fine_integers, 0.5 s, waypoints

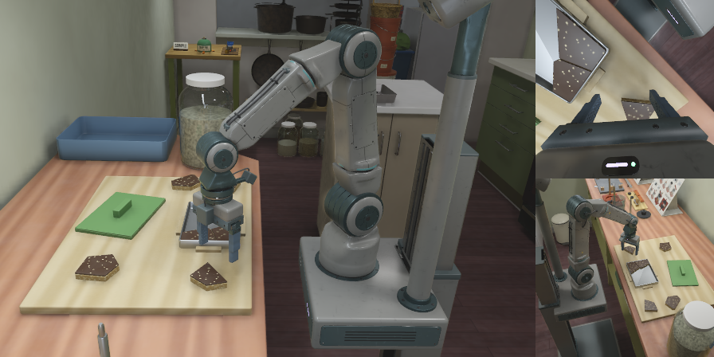R 382 138 71, 0 -1 -100, -72 70 0, 87. Base. Camera 320 1038 649, -4 -91 -41, -100 3 3
38210,13783,7134,12209,-28901,62,8738,0,0,0

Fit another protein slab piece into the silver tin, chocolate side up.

39180,19557,5734,14583,-27873,20,8738,-19,0,3
